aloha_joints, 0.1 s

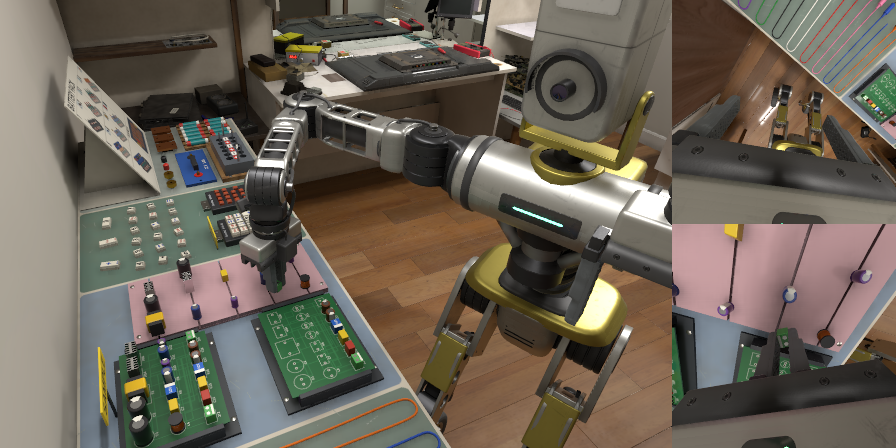R joints 90 91 -91 127 -91 89 120, 310 -367 38, 0 0 -100, -99 -11 0, 13. L joints 155 36 -121 95 139 -99 49, 361 180 327, 0 0 -100, 0 -100 0, 110. Torso joints 329. Base. Camera 742 162 639, -62 -54 -57, -66 75 0
[2.699, 0.633, -2.113, 1.666, 2.434, -1.736, 0.856, 1.00, 1.576, 1.587, -1.594, 2.216, -1.581, 1.557, 2.091, 0.12, 0.329, 0.000, 0.000, 0.000]

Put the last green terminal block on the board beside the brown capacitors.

[2.699, 0.633, -2.113, 1.666, 2.434, -1.736, 0.856, 1.00, 1.560, 1.576, -1.559, 2.268, -1.570, 1.572, 1.718, 0.00, 0.329, 0.000, 0.000, 0.000]
